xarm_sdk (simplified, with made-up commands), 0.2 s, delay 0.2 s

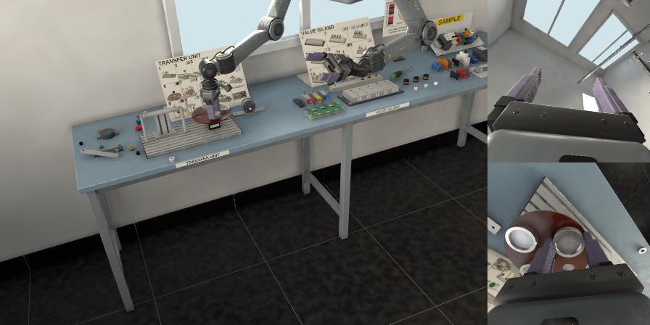R 584 -194 940, 0 0 -100, 77 64 0, 53. L 422 290 1241, 96 -6 28, 18 90 -40, 94. Base. Camera 1471 1436 1871, -44 -71 -55, -81 57 -9
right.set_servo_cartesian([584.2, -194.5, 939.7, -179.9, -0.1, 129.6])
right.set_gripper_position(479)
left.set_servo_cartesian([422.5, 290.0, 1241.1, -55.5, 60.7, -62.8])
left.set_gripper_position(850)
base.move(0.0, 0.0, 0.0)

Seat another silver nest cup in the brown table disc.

right.set_servo_cartesian([583.5, -194.7, 935.8, -180.0, 0.0, 129.6])
right.set_gripper_position(389)
left.set_servo_cartesian([422.6, 289.9, 1240.9, -55.5, 60.8, -62.8])
base.move(0.1, 0.0, 0.0)
